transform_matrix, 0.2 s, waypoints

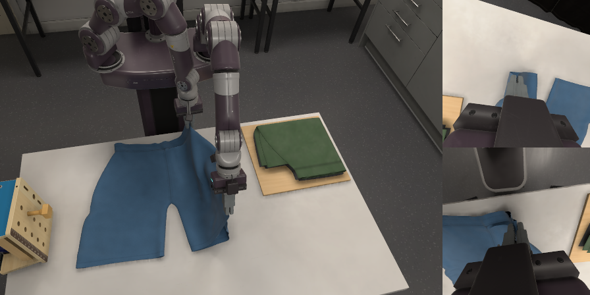R 244 82 109, 0 1 -100, -10 100 1, 8. L 653 148 182, 47 -3 -88, 6 -100 7, 3. Base. Camera 1116 -8 1139, -58 15 -80, 18 98 5
right matrix: -0.995 -0.096 0.005 0.244 -0.096 0.995 0.011 0.082 -0.006 0.010 -1.000 0.109; gripper: 0.008
left matrix: 0.879 0.059 0.473 0.653 0.084 -0.996 -0.031 0.148 0.470 0.067 -0.880 0.182; gripper: 0.003
base: 0.000 0.000 0.000

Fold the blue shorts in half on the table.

right matrix: -0.995 -0.099 0.004 0.245 -0.099 0.995 0.004 0.073 -0.004 0.004 -1.000 0.121; gripper: 0.004
left matrix: 0.879 0.057 0.473 0.653 0.089 -0.995 -0.045 0.130 0.468 0.081 -0.880 0.191
base: -0.001 0.000 0.000
